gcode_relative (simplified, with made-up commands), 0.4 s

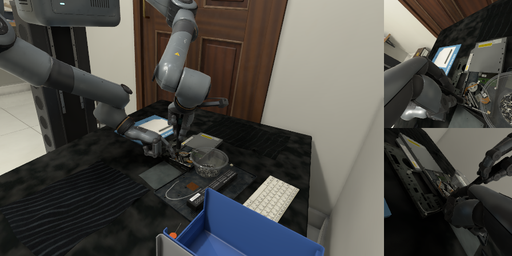R 419 9 510, 30 2 -95, 82 50 27, 0, tips 35 77 94, 30 110 120, 6 40 65, -13 37 60. L 490 49 621, -9 -2 -100, 79 -62 -6, 7, tips 16 -34 123, 24 -57 124, 6 -59 124, -14 -43 56. Base. Camera 883 -468 960, -50 74 -44, 81 59 7

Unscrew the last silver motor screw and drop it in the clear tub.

T2 G91 G1 X0.2 Y0.0 Z-0.8 A0.0 B0.0 C0.0 S0.0
